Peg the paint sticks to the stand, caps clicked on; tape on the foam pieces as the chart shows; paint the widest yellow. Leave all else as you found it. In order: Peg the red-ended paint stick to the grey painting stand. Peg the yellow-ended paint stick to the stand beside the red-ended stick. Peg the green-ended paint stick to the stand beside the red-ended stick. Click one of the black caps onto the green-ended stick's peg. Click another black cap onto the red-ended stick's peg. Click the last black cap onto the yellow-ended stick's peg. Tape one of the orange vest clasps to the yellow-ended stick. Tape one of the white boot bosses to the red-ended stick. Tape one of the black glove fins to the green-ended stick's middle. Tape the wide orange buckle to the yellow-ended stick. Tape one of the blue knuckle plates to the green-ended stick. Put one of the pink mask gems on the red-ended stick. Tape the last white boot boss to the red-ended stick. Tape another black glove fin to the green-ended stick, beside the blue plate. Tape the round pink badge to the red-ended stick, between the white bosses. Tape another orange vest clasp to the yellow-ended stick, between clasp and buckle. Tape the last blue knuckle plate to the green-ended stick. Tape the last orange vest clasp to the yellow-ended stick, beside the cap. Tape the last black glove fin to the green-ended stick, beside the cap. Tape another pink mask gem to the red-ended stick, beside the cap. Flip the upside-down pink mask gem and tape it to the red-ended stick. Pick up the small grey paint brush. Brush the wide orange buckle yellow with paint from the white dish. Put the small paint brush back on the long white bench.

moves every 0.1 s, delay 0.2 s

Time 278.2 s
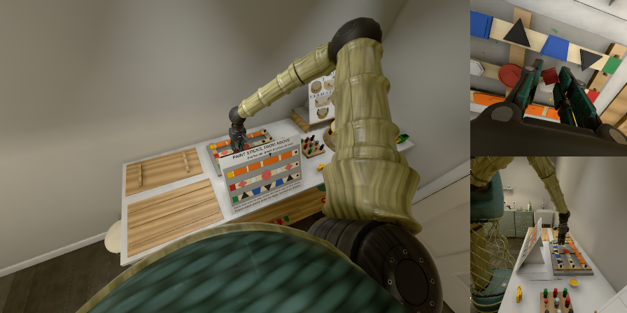C550 R508679419500600500407500462029e585539376 E473550

R553499533e534511490
R554500532e531511490
R552501531e525512492
R546503528e521513493
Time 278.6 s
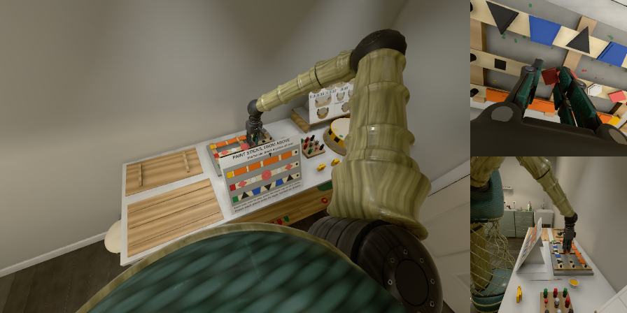C550 R531679434500600500407500462029e600544372 E473550

R531507519
R516510509
R505507503
hold
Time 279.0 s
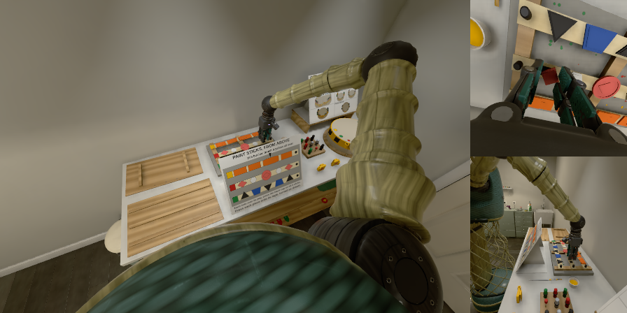C550 R546682442500600500407499462029e605549370 E473550

hold
hold
hold
hold
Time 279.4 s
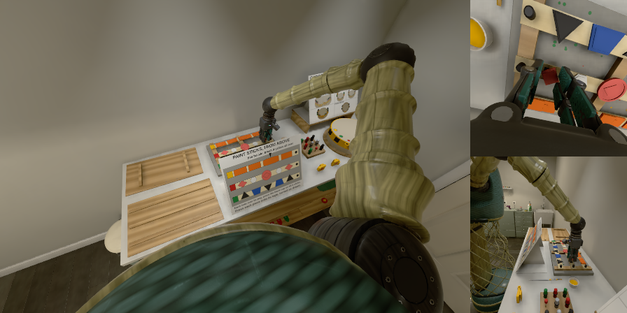C550 R546683443500600500407500462029e606549371 E473550

R499500500
R498499499
hold
hold
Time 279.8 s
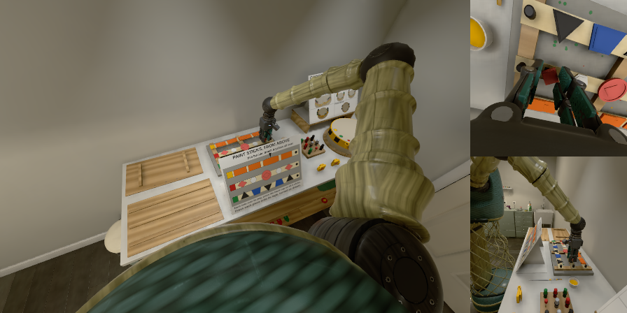C550 R546683443500600500407500462029e605549370 E473550

R500500500
hold
R500501500500498500500
R500503500500495500500
R500505500500492500500
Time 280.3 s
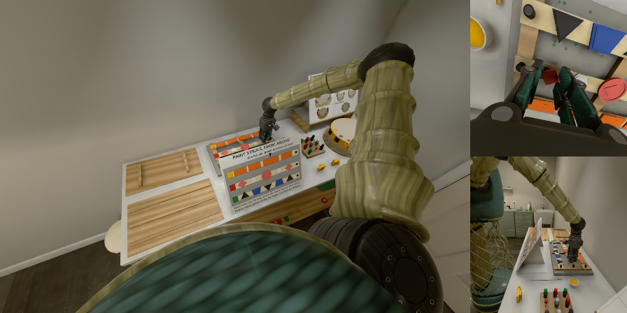C550 R546683443500600500408500462029e605549371 E473550

R500507501500490500500
R500508501500491500500
R500507500500495500500
R500505499500498500521
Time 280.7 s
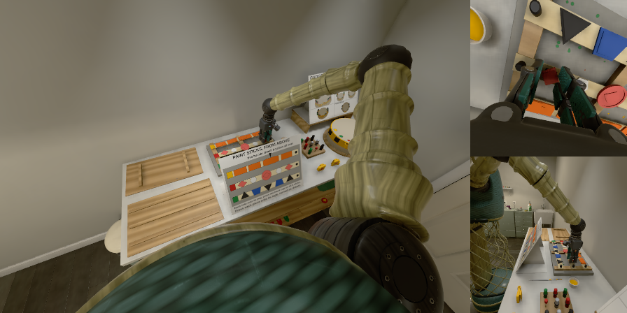C550 R546686443500600500413500451029e604552371 E473550

hold
hold
hold
R499498499
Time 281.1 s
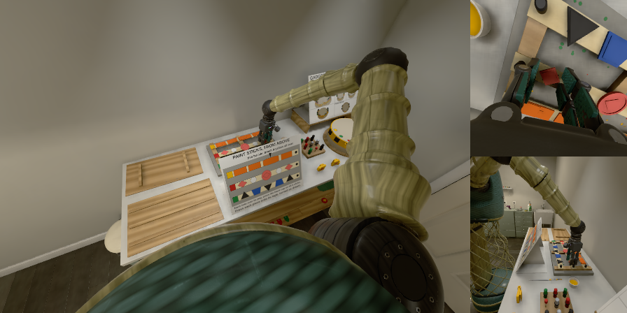C550 R546688443500600500414500448050e604553372 E473550

R498495498
R498493498
R498493498
R499495498
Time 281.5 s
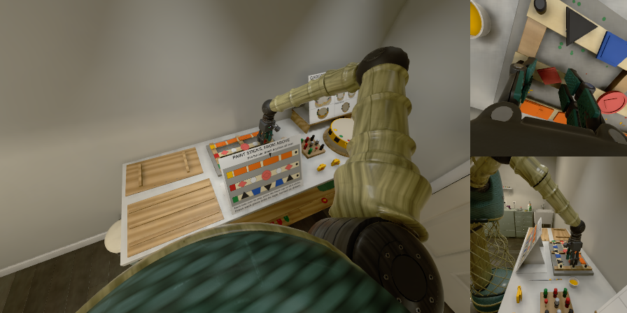C550 R546686443500600500414500448050e604551371 E473550

hold
hold
R499499500500500500464
hold
